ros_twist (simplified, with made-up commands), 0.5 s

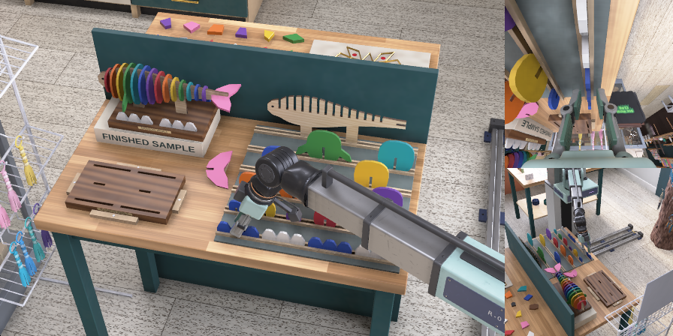R 782 -330 40, 41 0 -91, 1 100 0, 26. Base. Camera 416 788 1384, 20 -68 -70, -97 -25 -4

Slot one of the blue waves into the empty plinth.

twist: {linear: {x: 0.000, y: 0.000, z: 0.000}, angular: {x: 0.00, y: 0.00, z: 0.00}}
gripper: {position: 0.003}
cmd_vel: {linear: {x: 0.000, y: 0.000}, angular: {z: 0.000}}
